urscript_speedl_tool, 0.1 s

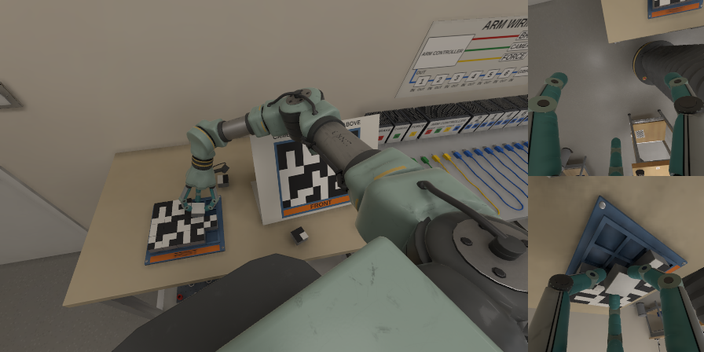R -212 609 385, -22 92 -32, 27 -26 -93, 39, tips 0 -25 145, 26 12 146, -26 12 146. L -497 264 6, 0 100 0, 86 0 52, 142, tips 0 82 147, 71 -41 147, -71 -41 147. Base. Head -31 50. Camera 671, 0 77 64, 100 0 0

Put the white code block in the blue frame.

speedl(in_tool([0.008, -0.002, 0.030, 0.00, 0.00, 0.00]), a=5) # right
rq_move(211) # right
set_thumb([0.000, 0.000, 0.000]) # right
set_index([0.000, 0.000, 0.000]) # right
set_middle([0.000, 0.000, 0.000]) # right
speedl(in_tool([0.000, 0.000, 0.000, 0.00, 0.00, 0.00]), a=5) # left
rq_move(0) # left
set_thumb([0.000, 0.000, 0.000]) # left
set_index([0.000, 0.000, 0.000]) # left
set_middle([0.000, 0.000, 0.000]) # left
set_base([0.000, 0.000, 0.00])
set_head([0.00, 0.00])
